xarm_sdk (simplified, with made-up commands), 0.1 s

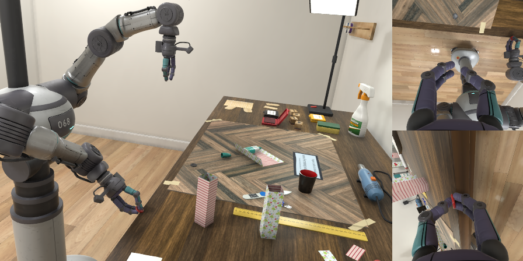R 396 -135 765, 77 0 -64, -64 -1 -77, 0, tips 0 -12 96, 8 -1 95, -8 0 94. L 373 136 1041, 0 0 -100, 0 -100 0, 8, tips 0 10 96, 8 -9 97, -8 -9 97. Camera 664 -774 1226, -20 92 -34, 97 23 7
right.set_servo_cartesian([396.3, -135.2, 765.1, -130.0, -0.3, -89.7])
right.set_gripper_position(0)
right.move_thumb(0.0, -11.7, 95.6)
right.move_index(7.6, -1.2, 95.4)
right.move_middle(-7.6, -0.4, 94.4)
left.set_servo_cartesian([373.3, 136.4, 1041.5, -180.0, 0.0, 0.0])
left.set_gripper_position(86)
left.move_thumb(0.0, 10.2, 96.0)
left.move_index(7.6, -9.5, 97.1)
left.move_middle(-7.6, -9.5, 97.1)

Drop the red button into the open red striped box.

right.set_servo_cartesian([396.9, -135.2, 766.9, -129.9, -0.8, -89.7])
right.move_thumb(0.0, -0.2, 90.6)
right.move_index(7.6, -6.7, 92.6)
right.move_middle(-7.6, -5.4, 91.8)
left.set_gripper_position(83)
left.move_index(7.6, -9.1, 97.2)
left.move_middle(-7.6, -9.1, 97.2)
